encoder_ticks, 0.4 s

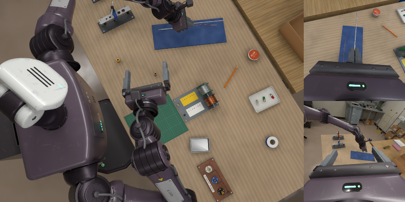R joints 61 29 -29 144 -77 -12 -87, 324 74 1312, 27 88 -39, 94 -14 32, 110. L joints 33 65 -43 101 -42 -26 -94, 600 312 998, 65 -13 -75, -19 -98 0, 1. Torso joints 833. Base. Camera 271 -141 2075, 5 15 -99, 96 -29 1
2738,2375,1713,3691,1168,1909,1055,110,2425,2785,1564,3195,1572,1752,978,1,833,0,0,2048

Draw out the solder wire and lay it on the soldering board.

2738,2375,1713,3690,1169,1909,1054,110,2429,2760,1551,3162,1570,1748,960,0,833,0,0,2048
